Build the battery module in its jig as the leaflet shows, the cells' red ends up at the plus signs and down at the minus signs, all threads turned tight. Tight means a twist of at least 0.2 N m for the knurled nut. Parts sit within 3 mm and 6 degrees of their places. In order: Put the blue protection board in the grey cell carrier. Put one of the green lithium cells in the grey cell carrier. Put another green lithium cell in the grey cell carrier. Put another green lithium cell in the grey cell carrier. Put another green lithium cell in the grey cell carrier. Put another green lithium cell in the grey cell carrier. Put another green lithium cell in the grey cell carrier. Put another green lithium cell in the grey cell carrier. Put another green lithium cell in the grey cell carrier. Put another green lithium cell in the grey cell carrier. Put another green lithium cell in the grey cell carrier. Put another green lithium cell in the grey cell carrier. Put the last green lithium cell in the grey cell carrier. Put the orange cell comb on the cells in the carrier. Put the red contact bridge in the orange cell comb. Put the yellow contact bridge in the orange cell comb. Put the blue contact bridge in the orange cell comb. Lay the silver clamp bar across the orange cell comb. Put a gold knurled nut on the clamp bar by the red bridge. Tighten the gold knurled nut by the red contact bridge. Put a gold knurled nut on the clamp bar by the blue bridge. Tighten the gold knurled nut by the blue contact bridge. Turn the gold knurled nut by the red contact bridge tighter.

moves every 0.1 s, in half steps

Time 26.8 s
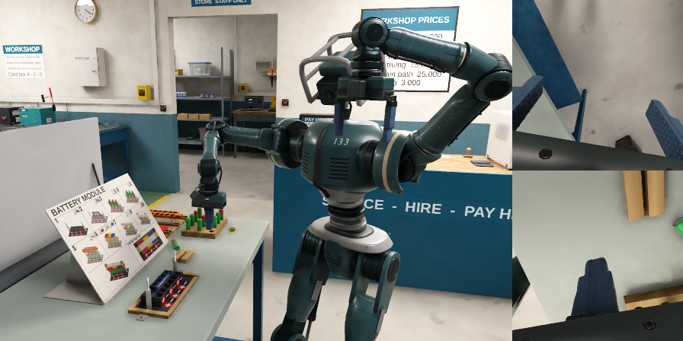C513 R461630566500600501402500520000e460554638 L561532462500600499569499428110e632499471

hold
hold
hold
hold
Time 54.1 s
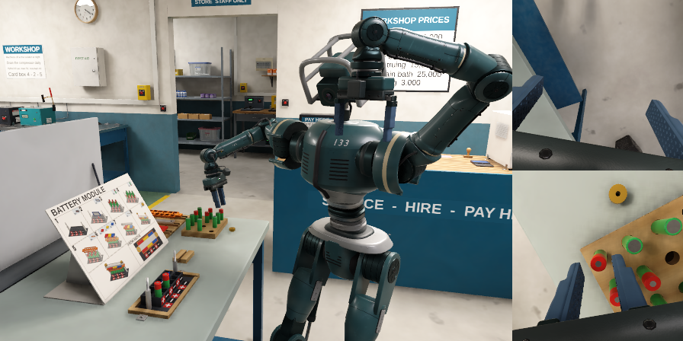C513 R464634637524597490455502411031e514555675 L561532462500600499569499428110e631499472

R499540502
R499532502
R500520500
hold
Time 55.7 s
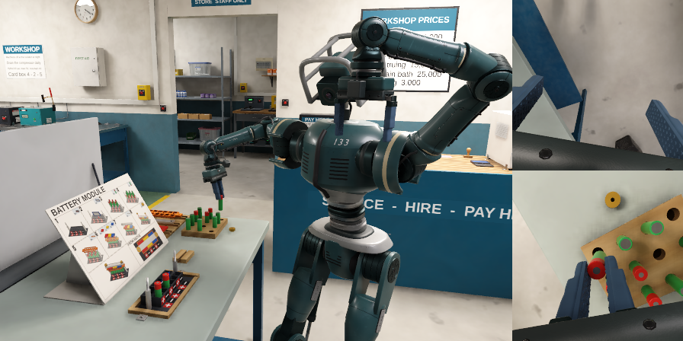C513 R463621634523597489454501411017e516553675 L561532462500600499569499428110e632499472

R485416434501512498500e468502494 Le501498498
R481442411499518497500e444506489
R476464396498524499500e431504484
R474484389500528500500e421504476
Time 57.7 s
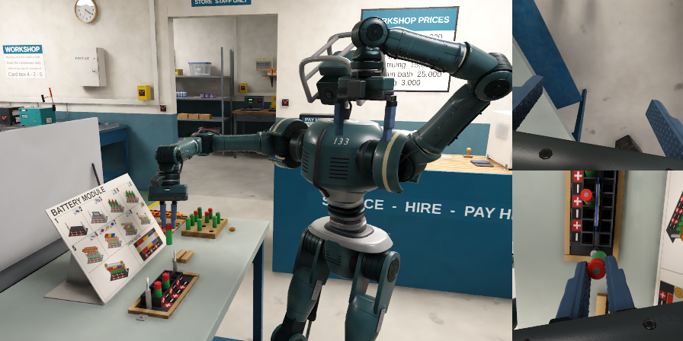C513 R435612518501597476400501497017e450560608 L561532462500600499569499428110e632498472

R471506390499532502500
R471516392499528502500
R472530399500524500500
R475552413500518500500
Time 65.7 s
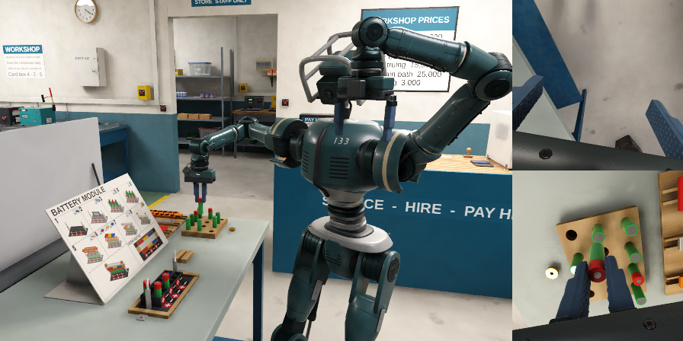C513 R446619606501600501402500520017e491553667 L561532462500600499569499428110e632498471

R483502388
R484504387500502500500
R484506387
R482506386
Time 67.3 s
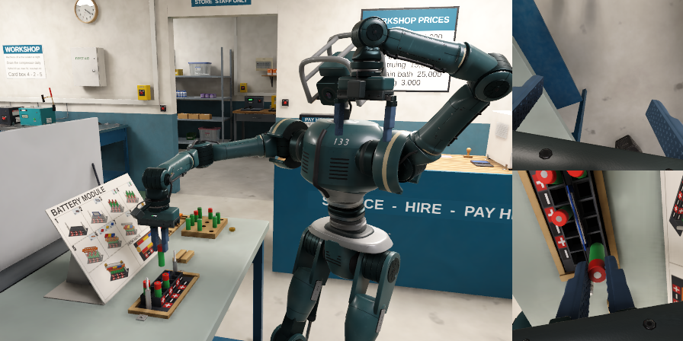C513 R431625509501600502402500521017e452566582 L561532462500600499569499428110e632499472

R487520422
R489522451
R493516478
hold
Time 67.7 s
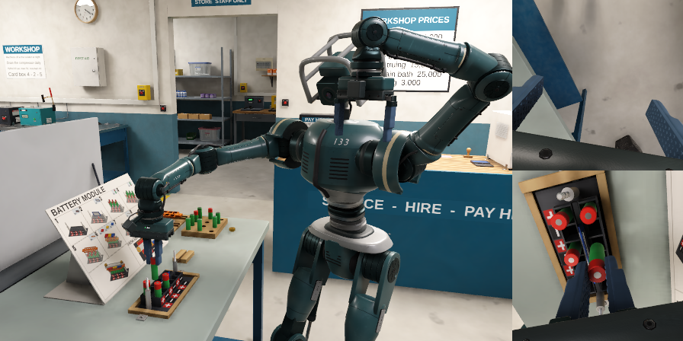C513 R430629499500600502402500520017e456567568 L561532462500600499569499428110e632499472

hold
hold
R499516502499502502500
R499534502
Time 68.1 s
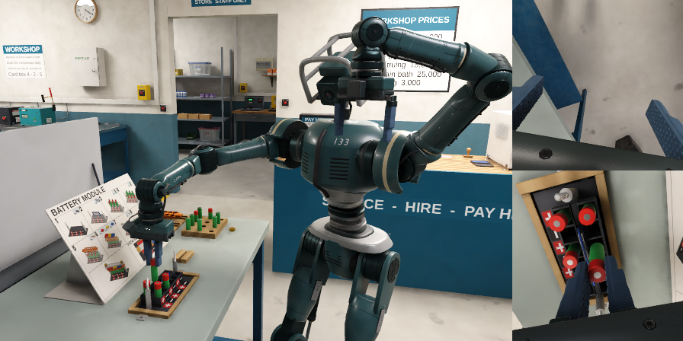C513 R430631499499600502402499521017e456568568 L561532462500600499569499428110e632499472

R501546503
R502544501
R499536502
R499524502
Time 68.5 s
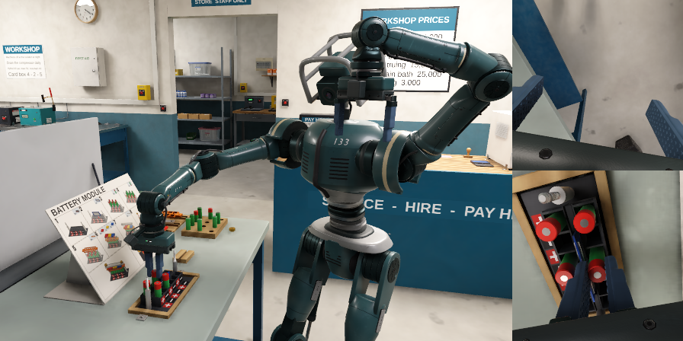C513 R430640500500600501402499521017e457572568 L561532462500600499569499428110e632499472

R500512500
hold
hold
R500502500500500500510
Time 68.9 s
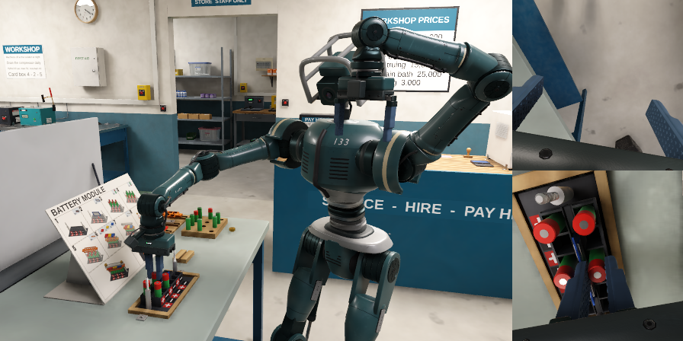C513 R430641500499600501402499521017e457573568 L561532462500600499569499428110e632499472

R499502502500500500506
hold
R500500500
R501496498
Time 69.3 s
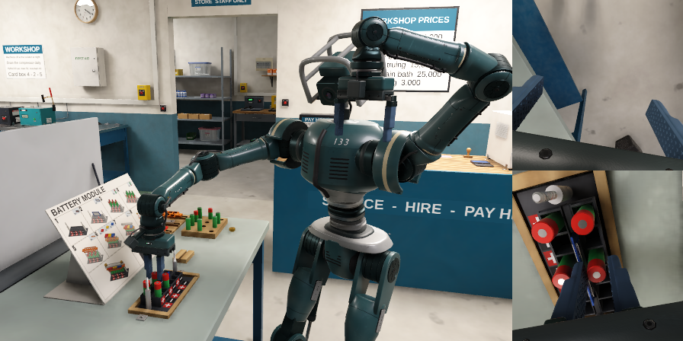C513 R430641500499600501402499521023e457573568 L561532462500600499569499428110e632499472

R501476498
R501454503
R503438520
R505434543500500500508
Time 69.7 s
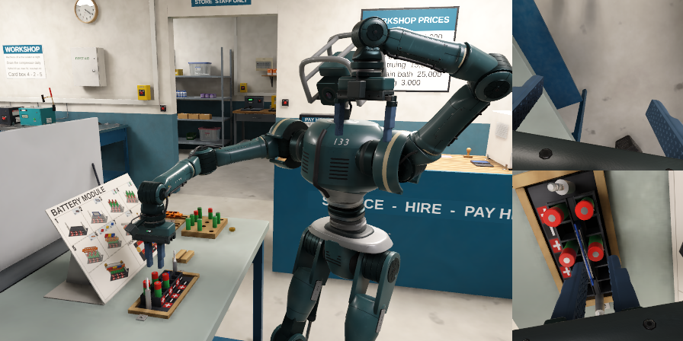C513 R430631503499600501402499521023e455569571 L561532462500600499569499428110e632499472

R511448573
R517466596
R519484608
R518494610
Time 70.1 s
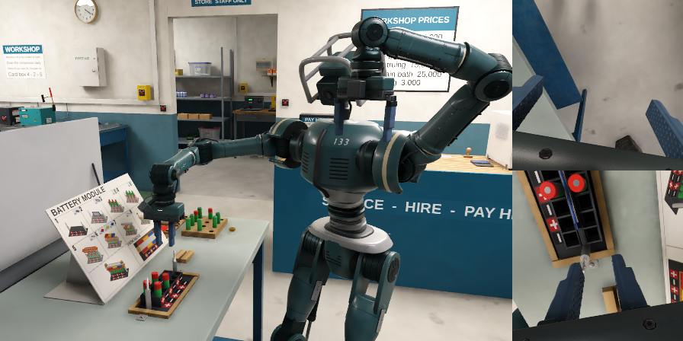C513 R434624523499600501402499521031e450565592 L561532462500600499569499428110e632499472

R516502613
R517506612
R517508612
R518506610
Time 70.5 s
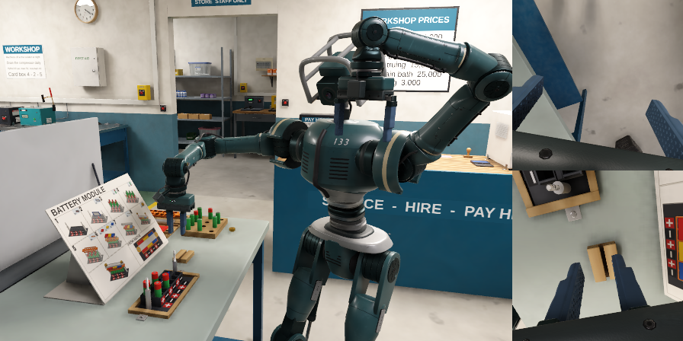C513 R437625547499600501402499521031e452565617 L561532462500600499569499428110e632499472

R519506612
R519506612
R517504612
R518504610
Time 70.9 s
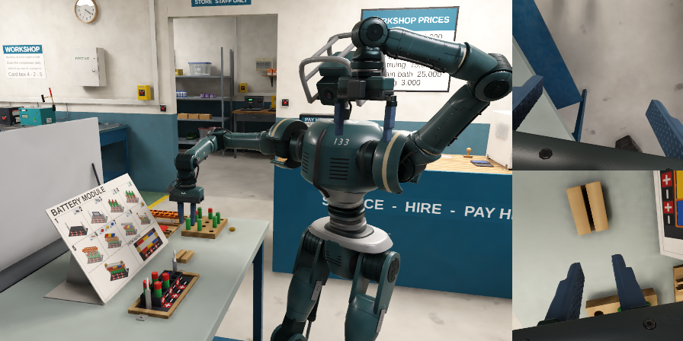C513 R441626571499600501402499521031e461562639 L561532462500600499569499428110e632499472

R518504610
R518504610
R516504609501500498500
R517506612e581476568
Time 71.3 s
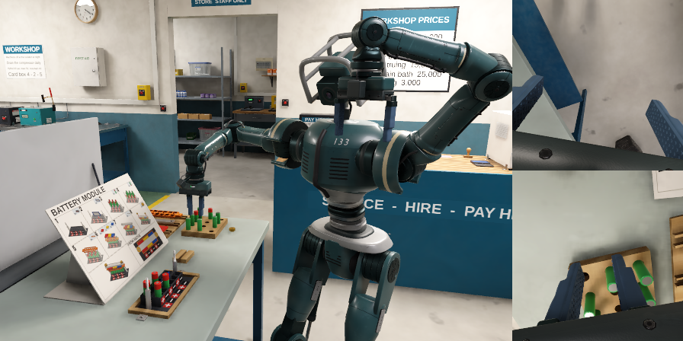C513 R445626595500600501402500521031e477556657 L561532462500600499569499428110e632499472

R517506612
R518504610
R518504610
R518506610e587480536
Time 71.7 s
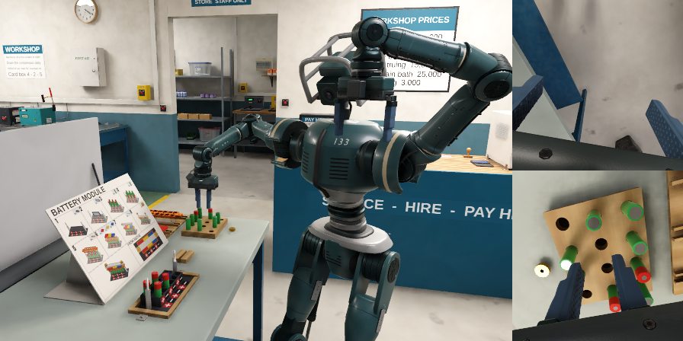C513 R449627619500600501402500521031e496550669 L561532462500600499569499428110e632499472

R517510607
R515514600
R511518577
R507520550
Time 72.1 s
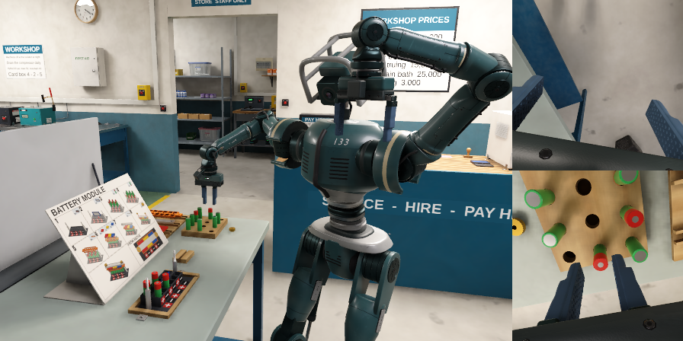C513 R452630637500600501402500521031e510546673 L561532462500600499569499428110e632499472

R504514523
hold
hold
hold
hold
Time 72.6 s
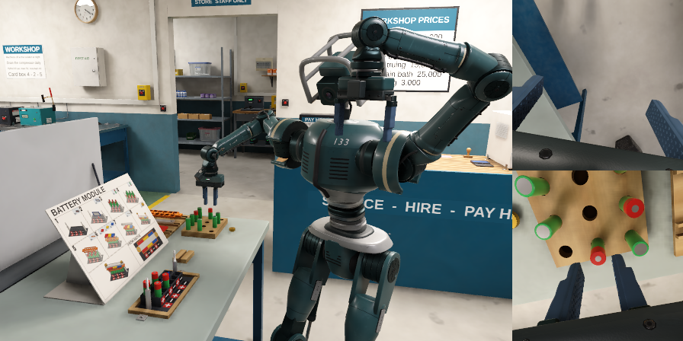C513 R453632639500600501402500521031e511546673 L561532462500600499569499428110e632499472

R498518499
R496536499e482512497
R498540499e482514497
R500532500e484510496
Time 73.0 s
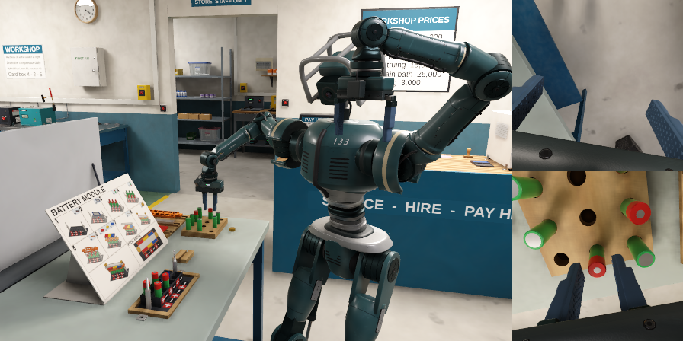C513 R452638639501600501402500521031e509548673 L560532462500600499569499428110e632498472

R500518500
hold
R500500500
R500500500500500500469
hold
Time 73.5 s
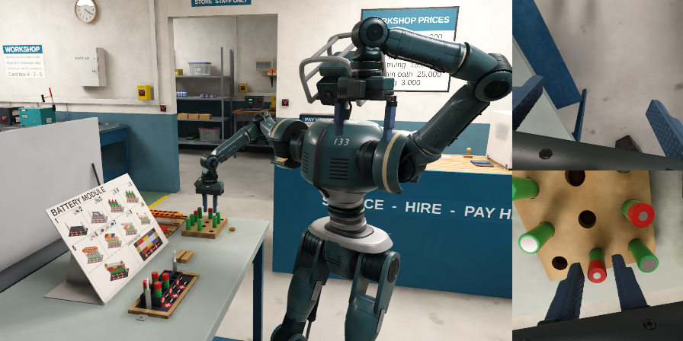C513 R452640639500600501402500521029e508548673 L561532462500600499569499428110e632499472

hold
hold
hold
hold
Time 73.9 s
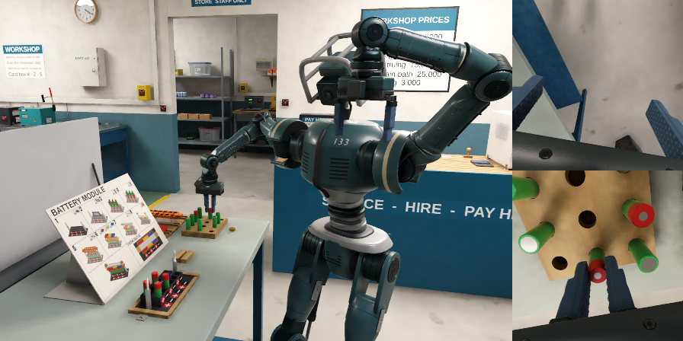C513 R452640639500600501402500521017e508548673 L561532462500600499569499428110e632499472

R500478500
R501454496
R503430486
R506418468e516492502
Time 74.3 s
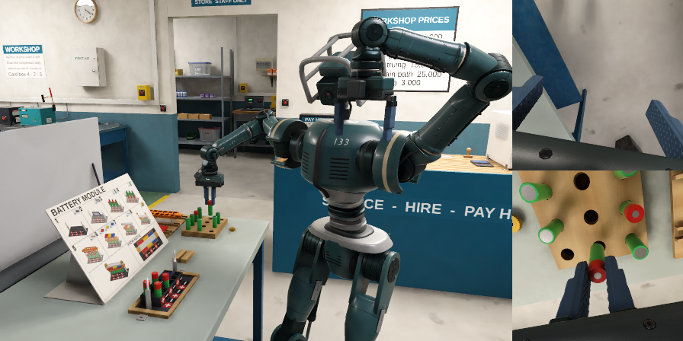C513 R453628637500600501402500521017e511546673 L561532462500600499569499428110e632499472

R510428442e498502499
R514446418e476504495
R518470402e451508488
R519486396e434512481
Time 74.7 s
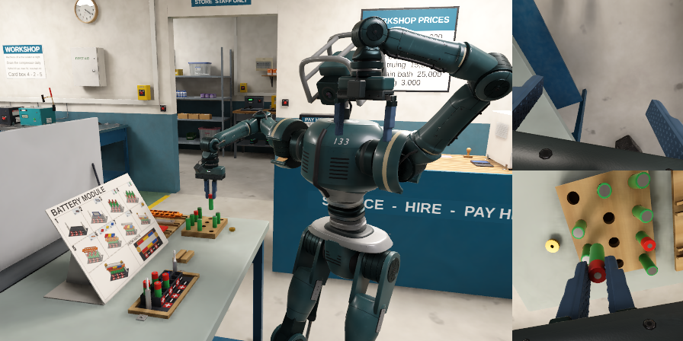C513 R456619619500600502402500521017e507547672 L561532462500600499569499428110e632498472

R517498395e421520472
R515504394e413524464
R512506391e407528458
R509506392
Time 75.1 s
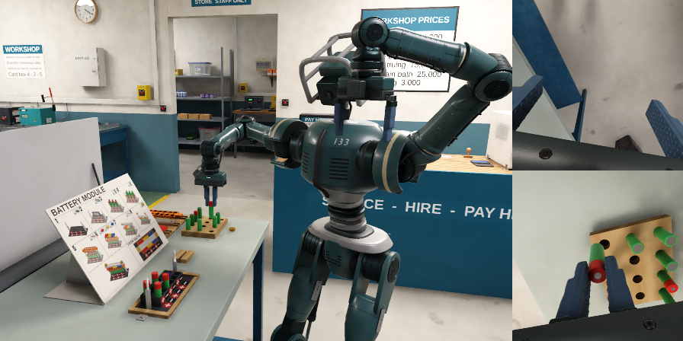C513 R459619596500600502402500521017e488551665 L561532462500600499569499428110e632499472

R505506393
R500506395
R496506393
R492506392
